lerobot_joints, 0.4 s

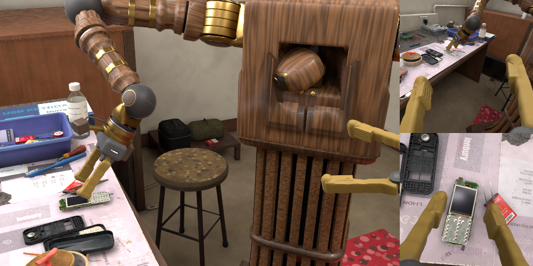R joints 115 64 37 128 -136 -78 -55, 417 -404 49, 40 -45 -80, -76 -65 0, 52. L joints 125 18 8 90 -122 86 -121, 461 103 231, -23 -97 -11, -91 17 37, 100. Torso joints 318. Camera 1054 120 521, -84 -34 -41, -38 93 0
{"right_j1.pos": 115.3, "right_j2.pos": 64.1, "right_j3.pos": 37.2, "right_j4.pos": 128.4, "right_j5.pos": -136.4, "right_j6.pos": -77.7, "right_j7.pos": -55.1, "right_grip.pos": 52, "left_j1.pos": 125.2, "left_j2.pos": 17.8, "left_j3.pos": 7.6, "left_j4.pos": 90.0, "left_j5.pos": -122.4, "left_j6.pos": 85.7, "left_j7.pos": -120.8, "left_grip.pos": 100, "t1.pos": 318.5}

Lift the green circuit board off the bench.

{"right_j1.pos": 110.8, "right_j2.pos": 61.3, "right_j3.pos": 36.5, "right_j4.pos": 124.2, "right_j5.pos": -138.9, "right_j6.pos": -74.2, "right_j7.pos": -52.0, "right_grip.pos": 52, "left_j1.pos": 125.1, "left_j2.pos": 17.8, "left_j3.pos": 7.6, "left_j4.pos": 90.0, "left_j5.pos": -122.4, "left_j6.pos": 85.7, "left_j7.pos": -120.8, "left_grip.pos": 100, "t1.pos": 318.5}
